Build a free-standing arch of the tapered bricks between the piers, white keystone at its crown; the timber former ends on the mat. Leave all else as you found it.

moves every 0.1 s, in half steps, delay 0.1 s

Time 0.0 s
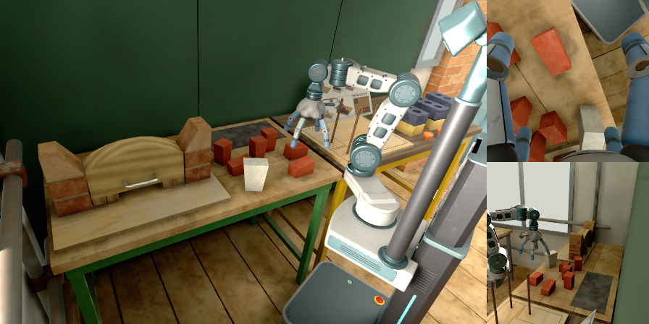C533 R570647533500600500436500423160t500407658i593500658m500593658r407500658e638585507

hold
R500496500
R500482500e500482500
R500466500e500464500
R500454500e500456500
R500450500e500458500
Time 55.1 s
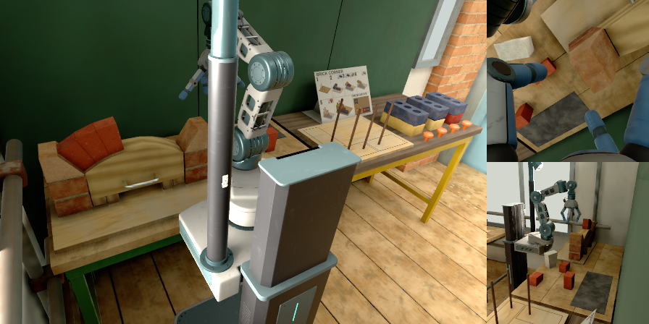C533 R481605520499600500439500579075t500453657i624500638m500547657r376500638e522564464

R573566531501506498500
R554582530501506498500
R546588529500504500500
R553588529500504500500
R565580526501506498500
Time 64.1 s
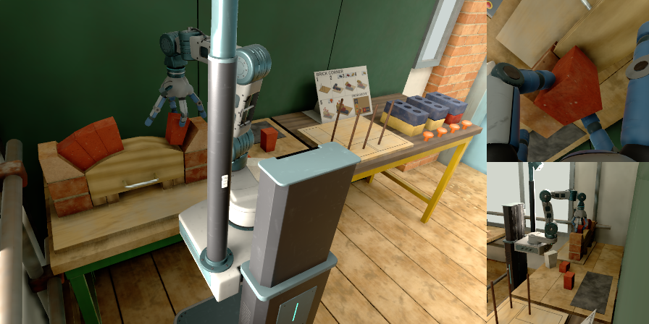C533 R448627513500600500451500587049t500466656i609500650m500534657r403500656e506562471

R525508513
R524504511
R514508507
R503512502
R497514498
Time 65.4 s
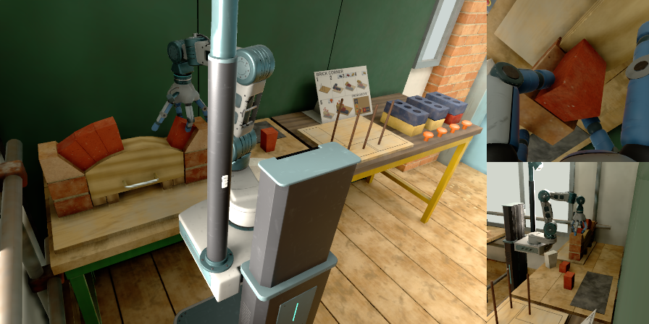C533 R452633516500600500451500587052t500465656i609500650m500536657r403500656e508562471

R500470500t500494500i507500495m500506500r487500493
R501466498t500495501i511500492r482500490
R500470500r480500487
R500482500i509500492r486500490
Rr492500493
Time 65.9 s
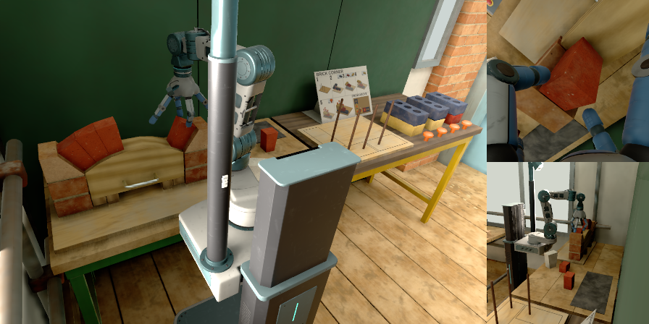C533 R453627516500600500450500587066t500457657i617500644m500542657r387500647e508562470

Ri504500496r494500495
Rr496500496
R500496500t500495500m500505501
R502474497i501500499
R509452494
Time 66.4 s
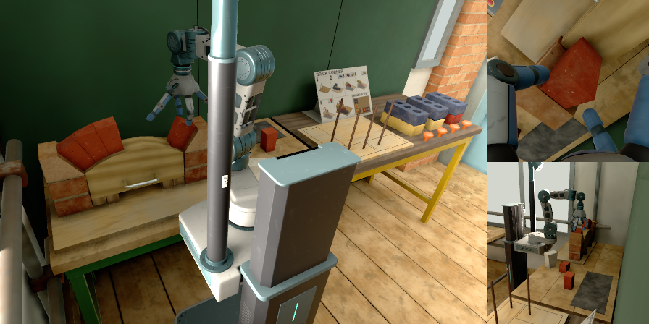C533 R453626516500600500450500587068t500456658i623500639m500543657r377500639e508562470

R527436489t500499500m500502500e528502502
R551430489e543502501
R578442500
R591464512
R599484525
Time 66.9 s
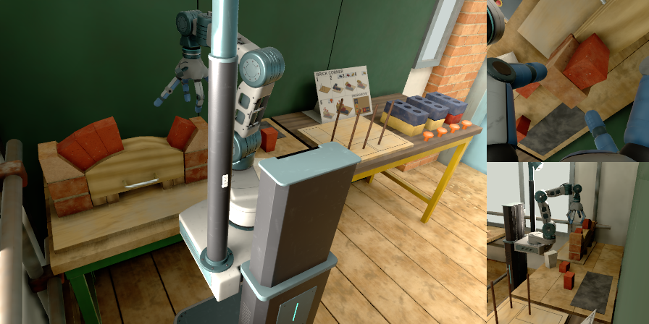C533 R463610515500600500451499587076t500452658i624500638m500547658r376500639e516563469

R604496533
R603506537
R596516540
R587532543
R575550547
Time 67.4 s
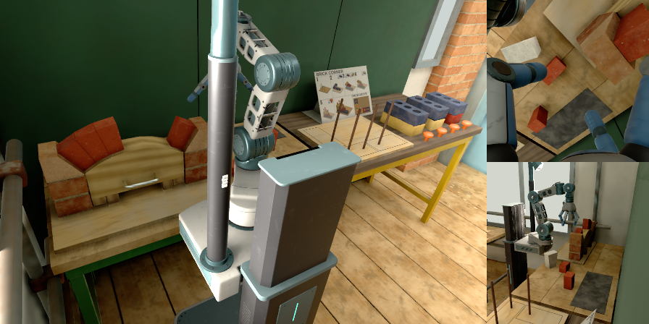C533 R487609522499600500450500587076t500452658i624500638m500548658r376500639e525564464

R553570546
R535586544
R535592541
R542594538
R542594534
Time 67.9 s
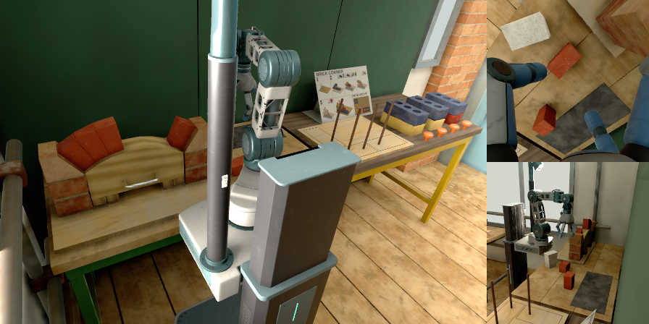C533 R504629535500600499450501587076t500453658i624500638m500548658r376500639e526562467

R539596527
R532600520
R526604515
R518606510e502500550
R511602505
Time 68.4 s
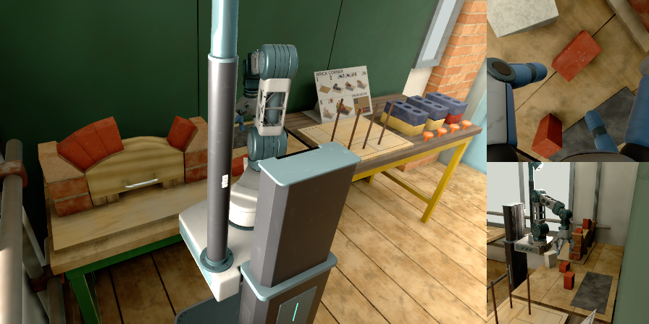C533 R513655542500600499450501587076t500453658i624500638m500548658r376500639e526561478

R506582502
R502558501
R501530498
R501510498
hold
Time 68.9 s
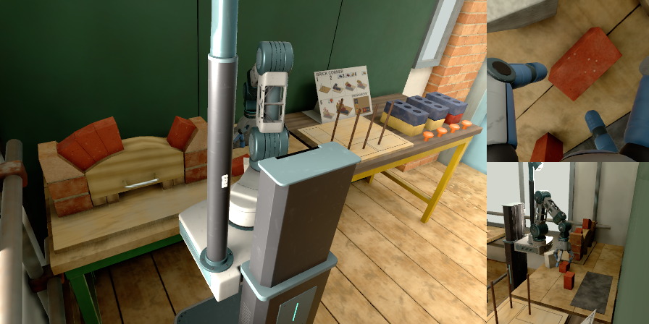C533 R515674543500600500450500587076t500453658i624500638m500548658r376500639e525562489

hold
R500522500m500499500
R500542500t500506499i499500500m500491498r501500500
R497550501t500503500i500500499m500497500r500500499
R498548499t500507499i498500502m500489498r502500502
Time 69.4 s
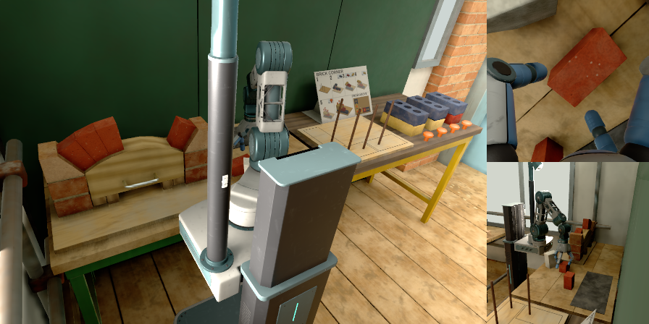C533 R515679543500600500451500587073t500454657i623500639m500546657r377500639e524563492

R501544498t500499501i501500499m500502501r499500499
R500538500
R500524500m500505501
Rt500499500
hold
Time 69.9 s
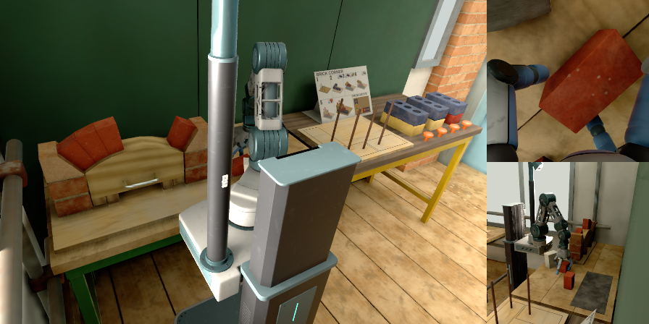C533 R515689543500600499450501587068t500456658i624500638m500543657r376500638e522566501

hold
Rt500507500m500494500
R500502500t500513500m500488500
Rt500513500m500488500
R499502502t500504499m500495499
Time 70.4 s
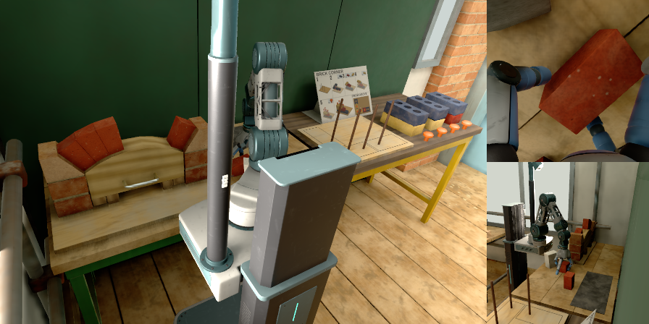C533 R515690543500600500451500587058t500462658i624500638m500539658r376500638e522566502

R499502502t500508496i497500503m500487495r503500502
R499504502t500516492i493500506m500475489r506500505
Rt500521491m500470486r507500506
R500496500i493500505r507500505
R500478500t500521491i493500505m500470486r507500505
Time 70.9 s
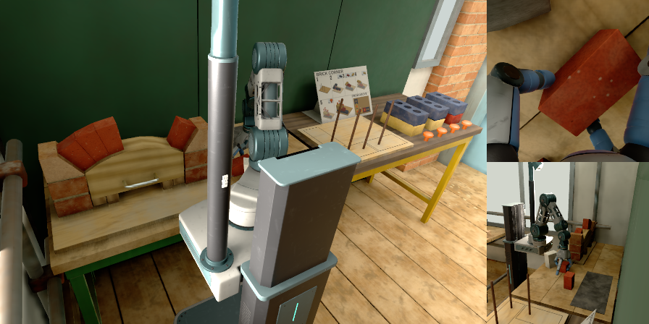C533 R515690543500600500451500587050t500466657i619500643m500534657r381500642e522566502

R500458500t500521492i493500505r507500505
R500444500i493500505r507500505
R500442500i493500505r507500505
R500438500i493500504r507500504
R500438500i493500504r507500504
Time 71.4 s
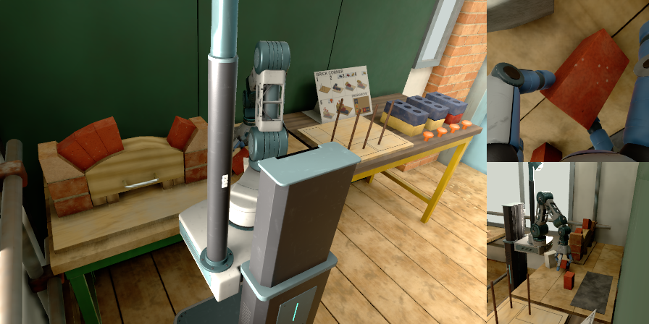C533 R515681543500600500450500587049t500466657i610500649m500535657r390500649e523563493

R497440498t500520492i494500503r508500504
R491442496i494500503r508500504
R481434489
R475426487i496500502
R468414483
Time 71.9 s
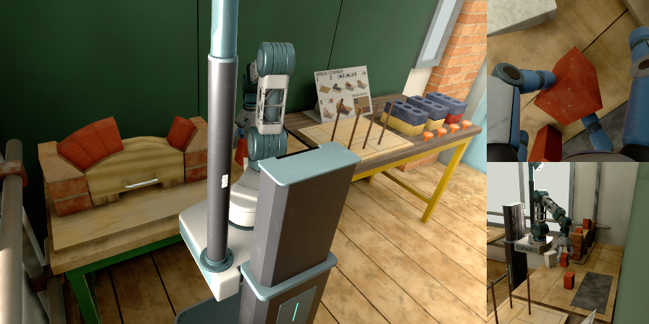C533 R513663542500600500451500587049t500466657i600500655m500535657r402500655e525561481

R463404479e510504454
R464400478
R467400477
R467398477
R469398474
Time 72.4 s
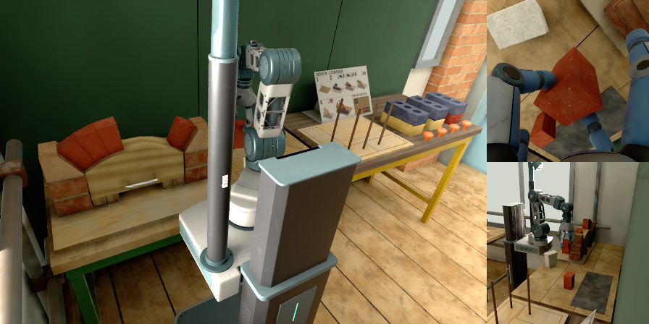C533 R504639536500600501451500587049t500466657i598500656m500535657r403500656e527562468

R474398470
R474402467e509502494
R460412463e511500502
R445426457
R423442457
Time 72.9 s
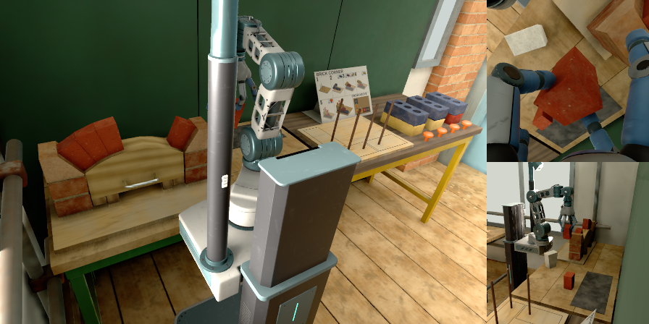C533 R496613528500600501451500587049t500466657i598500656m500535657r403500656e528563465

R410456457
R406466460
R404470460
R400476462
R397482463
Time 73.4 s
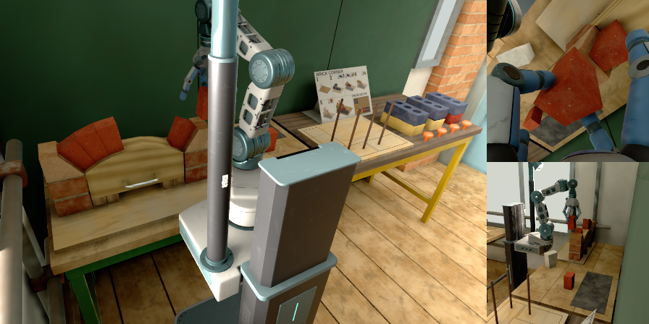C533 R475602517501600501451500587049t500466657i598500656m500535657r403500656e520563469

R399492464
R399502467
R402522473
R408542478
R429566487
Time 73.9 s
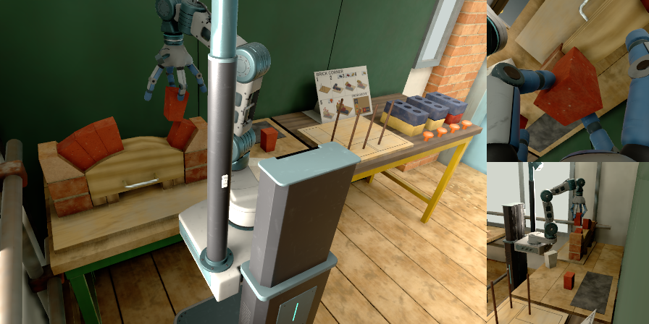C533 R446601507501600500451500587049t500466657i598500656m500535657r403500656e505562474

R452580496
R474572502
R488554504
R496528502
Rm500469485
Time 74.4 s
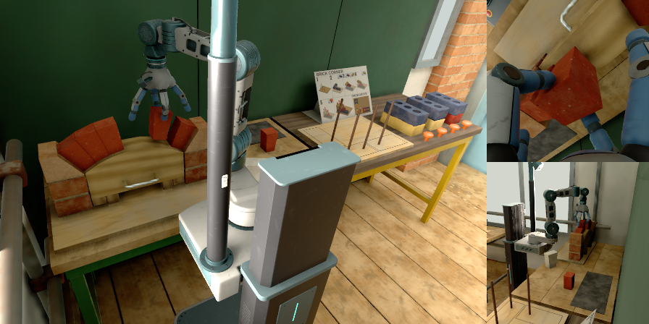C533 R434620505501600500451501587049t500466657i598500656m500535657r403500656e499561475

hold
hold
R512504508
R523510513
R527512514
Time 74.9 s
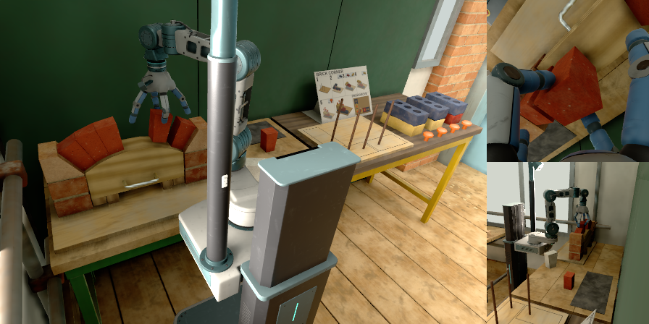C533 R435621506500600500451500587049t500466657i598500656m500535657r403500656e500561475

R524512514
R519510511
R514508507
R506510502
R498510499
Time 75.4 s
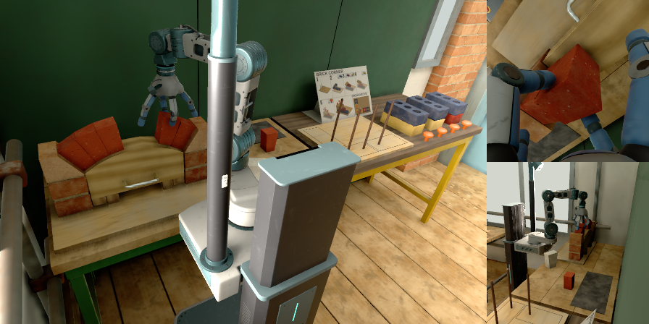C533 R441625509500600500450500587049t500466657i598500656m500535657r403500656e504561475

R498508499
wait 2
R500504500t500510497m500483494
Rt500500501m500501500
R502502501t500498500m500502500
R502498501t500496500m500504500
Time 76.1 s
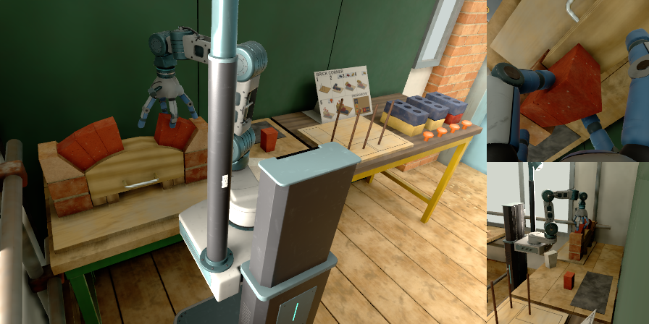C533 R440627509500600500451500587051t500465657i598500656m500536657r403500656e504561475

R500484500t500494499i508500496m500505500r492500496
R500470500t500494500i515500491m500505500r485500492
R498466499i517500490r485500491
R500470500i516500489r486500490
R498482499i513500490r486500490
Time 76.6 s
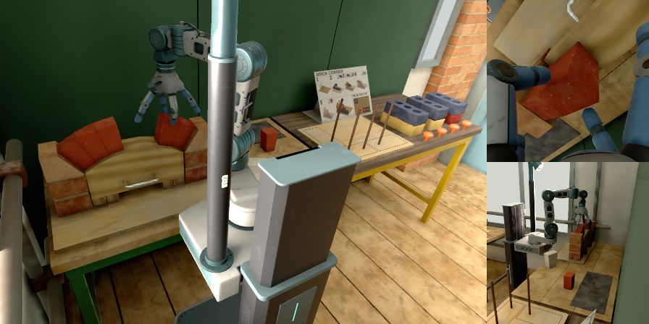C533 R440622509500600500450500587065t500458657i610500649m500542657r391500650e504561475

Rr491500493
R500500500i505500495r493500495
hold
Ri502500498r498500498
Rr499500499
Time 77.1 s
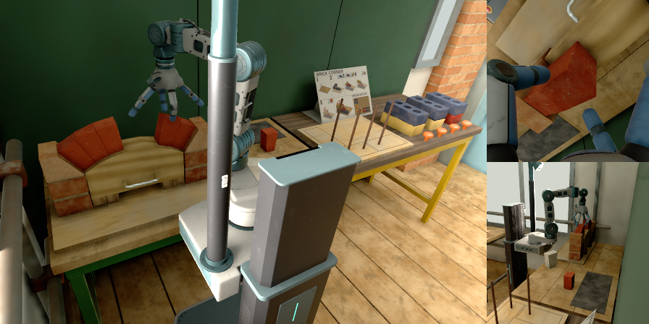C533 R440619509500600500450500587066t500458657i623500639m500542657r377500639e503561475

R504486501t500495500m500505500e505500506
R509462504e507500507
R530444516
R556440529
R578452539
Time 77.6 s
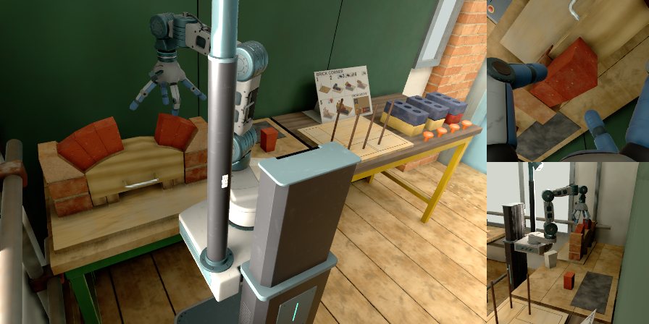C533 R443612511500600500450500587075t500453657i624500638m500547657r376500638e505561476

R592468546
R597486550
R597498553
R595510556501502498500
R593520559
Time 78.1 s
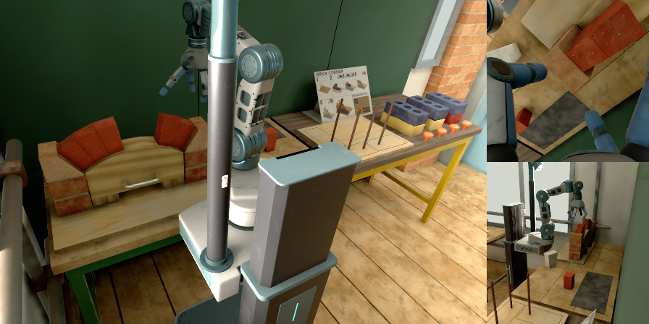C533 R467605523499600500450500587075t500453657i624500638m500547657r376500638e515562474

R579538562
R561558564
R542574563
R531584560
R536582561502502501500
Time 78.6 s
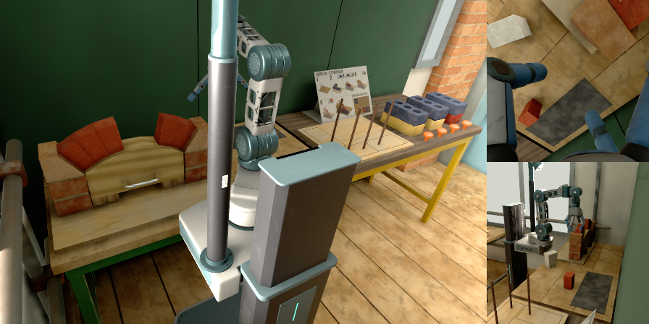C533 R486617540500600500451500587076t500453657i624500638m500547657r376500638e519561477

R548576565
R559568565
R568560564
R570556563
R573554563501502498500
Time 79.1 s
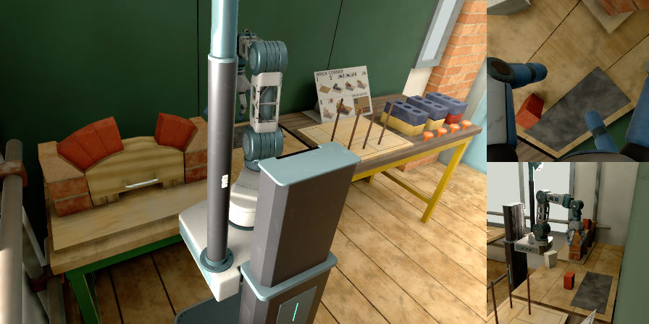C533 R500637557500600499451500587076t500453657i624500638m500547657r376500638e520562488

R575552564
R575552564
R578552563e532526559
R578552563503502499500
R576552562
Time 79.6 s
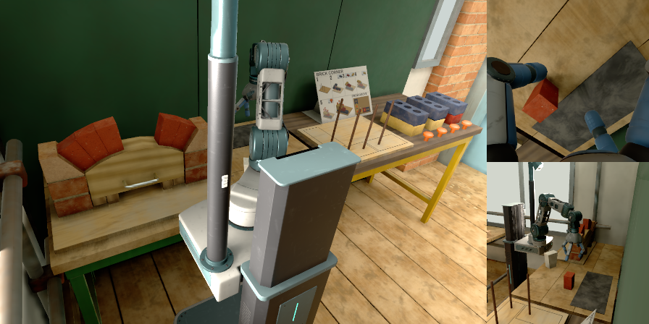C533 R520651574500600499452501588076t500453657i624500638m500547657r376500638e526567505

R574550561
R566546553
R550538540
R529526525
R509512511
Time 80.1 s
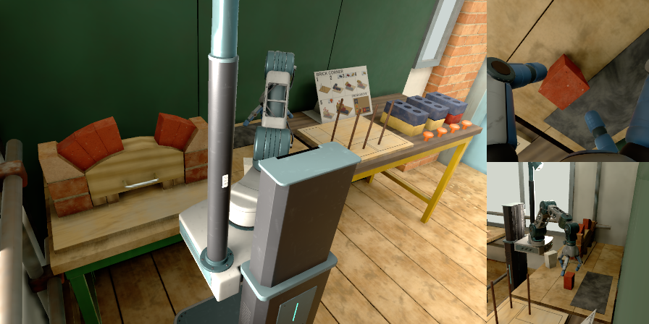C533 R539663588500600499453501588076t500453657i624500638m500547657r376500638e533577519

hold
hold
hold
hold
R499522502t500502500i499500501m500496500
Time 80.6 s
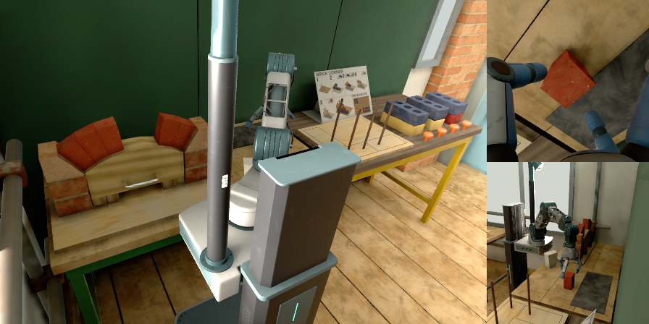C533 R540664589500600500453500588076t500453657i624500638m500547657r376500638e534578521

R499542502t500509498i496500504m500486497r502500502
R500550500t500504500i499500501m500494499r501500500
R500542500t500511498i495500504m500484496r503500502
R500524500t500497502i502500498m500506502r499500499
Rt500496501
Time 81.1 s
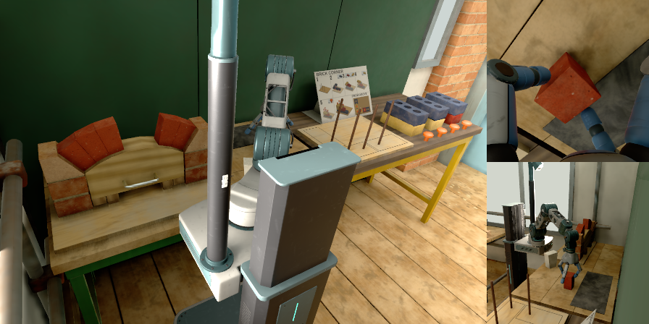C533 R540674590500600500453500588058t500460656i622500640m500537656r378500640e534581523

Rt500493501m500510502
Rt500497500
Rt500506500m500494500
Rt500511500m500488500
R500502500t500512500m500488500
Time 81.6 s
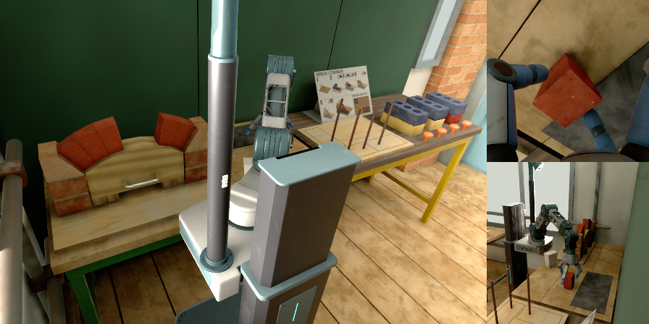C533 R540675590500600500453500588068t500456657i624500638m500544657r376500638e534581524

R500504500t500503499m500495499
Rt500509496i496500504m500486494r504500503
R500504500t500519491i493500506m500472486r507500506
R500504500t500524489m500465481
Ri493500505r507500505
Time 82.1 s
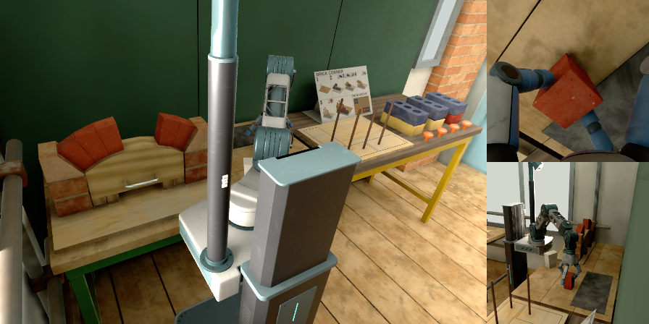C533 R540675590500600500453500588051t500464656i622500640m500534657r378500640e534581524

R498498499t500524490i493500505m500465482r507500505
R492484494i493500505r507500505
R482468487i493500505r507500505
R461450473i493500505m500464481r507500505
R442438457i493500504r507500504
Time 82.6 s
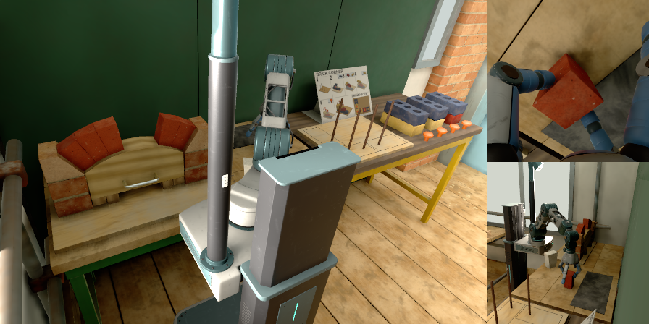C533 R539674589500600500453500588049t500465656i612500648m500534656r388500648e533579522

R429436451i493500504r507500504
R427438447i494500503r507500504
R428440446i494500503r507500503
R427438444
R427436444
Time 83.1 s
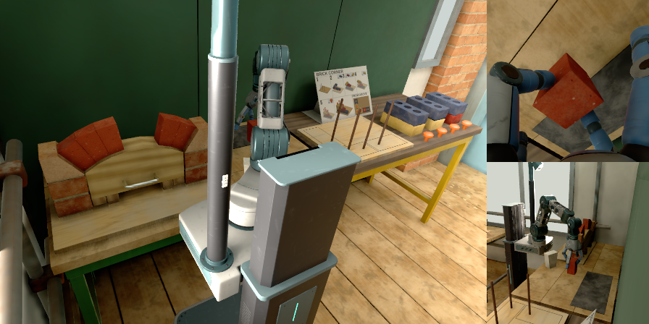C533 R521657575500600501453499588049t500466656i601500654m500534656r400500655e525568507

R427436444e486482447
R429436444
R432436443
R431432445499498502500
R434428445
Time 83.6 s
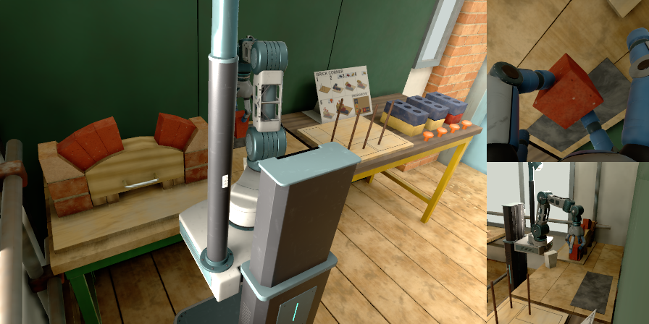C533 R502641560500600501453499588049t500466656i599500655m500534656r403500655e520563491

R444424444
R454418444
R467410446
R478406448
R470412448
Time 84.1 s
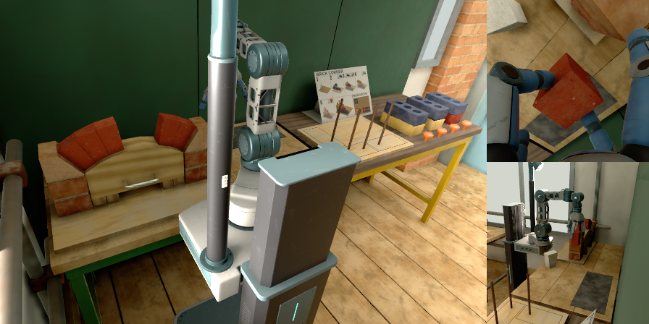C533 R488621545500600501452499588049t500466656i599500655m500534656r403500655e519561479

R455422445498498499500
R435436443
R423448442e479500502
R415454444
R414458445
